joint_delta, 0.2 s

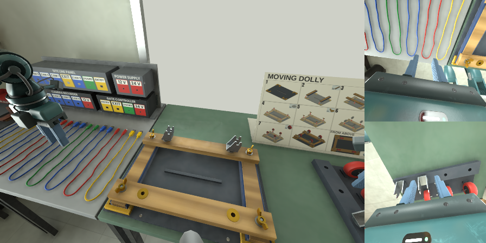R joints 87 95 -83 121 -87 93 -54, 322 -427 116, 0 1 -100, 98 -18 0, 47. L joints 99 73 -88 105 -85 100 17, 418 380 165, 0 0 -100, -25 -97 0, 34. Torso joints 332. Base. Camera 116 4 469, 80 4 -60, 5 -100 0

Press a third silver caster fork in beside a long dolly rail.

R493553478499484476446500 L504498502498502506500500 T496 B500500500
